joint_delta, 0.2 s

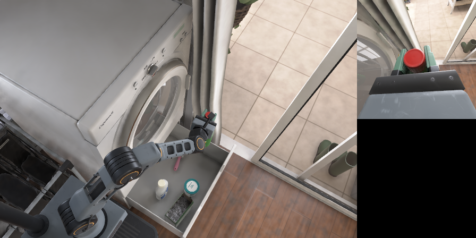R joints 27 37 91 119 37 46, 690 -211 1079, 96 10 -27, 10 -100 -1, 35. Torso joints 517. Camera 67 -384 2212, 42 22 -88, 52 -85 4

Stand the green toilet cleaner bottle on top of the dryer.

R501481510483500517467
